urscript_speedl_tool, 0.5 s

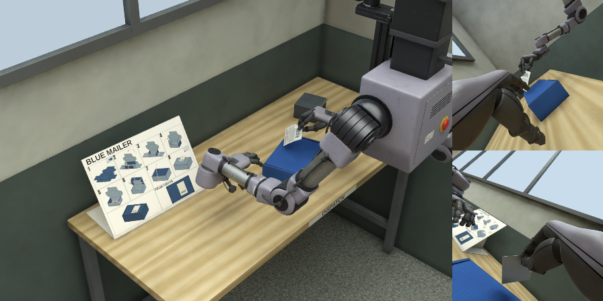R 278 1253 1917, -77 61 15, -60 -79 13, 0, tips 15 41 124, 21 50 125, 5 52 124, -11 48 121, -28 49 110. L 77 1319 1707, 40 82 42, -57 58 -58, 90, tips 15 6 124, 25 -99 125, 5 -99 125, -15 -99 121, -38 -94 107. Base. Camera 1451, -1 58 82, 100 1 0

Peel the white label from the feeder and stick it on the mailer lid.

speedl(in_tool([0.000, 0.000, 0.000, 0.00, 0.00, 0.00]), a=5) # right
rq_move(255) # right
set_thumb([0.000, 0.000, 0.000]) # right
set_index([0.000, 0.000, 0.000]) # right
set_middle([0.000, 0.000, 0.000]) # right
set_ring([0.000, 0.000, 0.000]) # right
set_little([0.000, 0.000, 0.000]) # right
speedl(in_tool([0.000, 0.000, 0.000, 0.00, 0.00, 0.00]), a=5) # left
rq_move(15) # left
set_thumb([0.000, 0.000, 0.000]) # left
set_index([0.000, 0.000, 0.000]) # left
set_middle([0.000, 0.000, 0.000]) # left
set_ring([0.000, 0.000, 0.000]) # left
set_little([0.000, 0.000, 0.000]) # left
set_base([-0.014, 0.037, 0.000])
